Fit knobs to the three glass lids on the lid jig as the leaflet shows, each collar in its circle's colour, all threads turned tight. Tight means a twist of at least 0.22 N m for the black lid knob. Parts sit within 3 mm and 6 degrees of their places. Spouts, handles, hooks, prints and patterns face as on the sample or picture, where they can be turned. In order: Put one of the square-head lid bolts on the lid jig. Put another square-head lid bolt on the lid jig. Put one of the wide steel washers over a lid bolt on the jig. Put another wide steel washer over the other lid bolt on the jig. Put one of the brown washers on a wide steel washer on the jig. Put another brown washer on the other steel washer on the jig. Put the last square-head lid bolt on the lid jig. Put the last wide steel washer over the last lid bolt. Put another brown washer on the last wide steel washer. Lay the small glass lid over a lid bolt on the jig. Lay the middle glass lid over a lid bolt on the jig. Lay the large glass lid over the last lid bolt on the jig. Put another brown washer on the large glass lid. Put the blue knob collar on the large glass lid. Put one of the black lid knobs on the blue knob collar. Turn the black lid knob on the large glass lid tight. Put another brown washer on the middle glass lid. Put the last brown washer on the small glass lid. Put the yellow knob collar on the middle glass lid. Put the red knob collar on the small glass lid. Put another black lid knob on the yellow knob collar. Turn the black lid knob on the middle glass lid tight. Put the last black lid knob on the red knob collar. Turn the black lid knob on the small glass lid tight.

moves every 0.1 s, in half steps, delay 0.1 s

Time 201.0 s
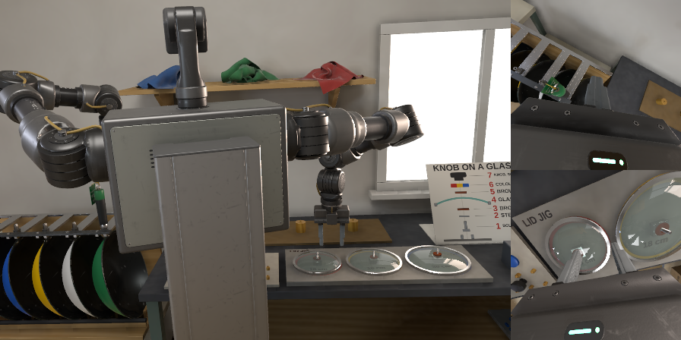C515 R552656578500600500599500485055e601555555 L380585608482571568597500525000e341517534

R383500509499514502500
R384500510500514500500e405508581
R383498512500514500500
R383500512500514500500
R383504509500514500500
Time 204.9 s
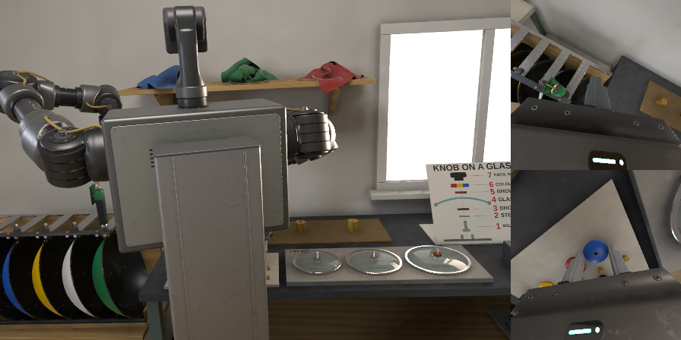C515 R492667584500600500592500462042e546570587 L380585608482571568597500525000e341517534

R527442498e531454502
R547450495e547458495
R567464493e566468486
R587480491e585480474
R601490490e601484463
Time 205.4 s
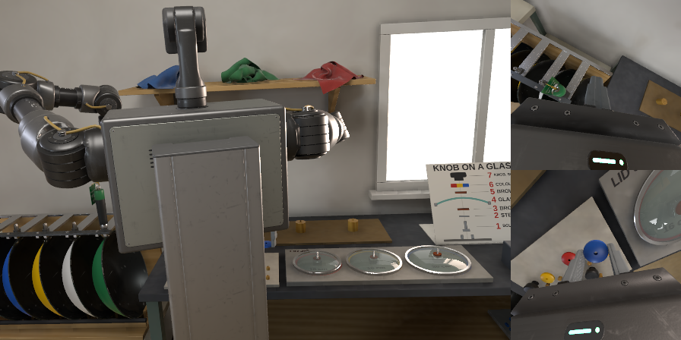C515 R503655582500600500592500462042e555561586 L380585608483571568597500525000e341517534

R611496489e609490451
R615500487e609490442
R615500487e604490434
R614500489e598484430
R616500490
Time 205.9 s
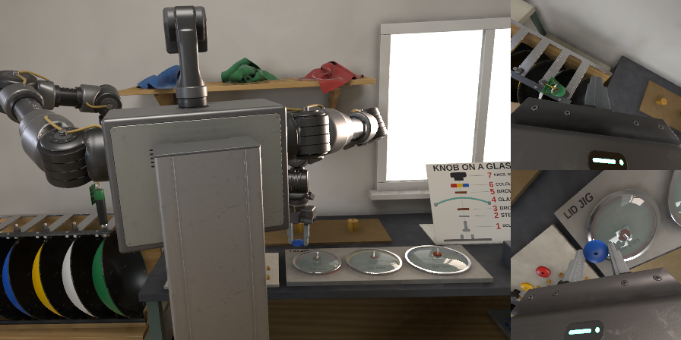C515 R530655580500600500592500462042e581558574 L380585608483571568597500524000e341517534

R614500489
R616500490
R616500490
R614500489
R614500489
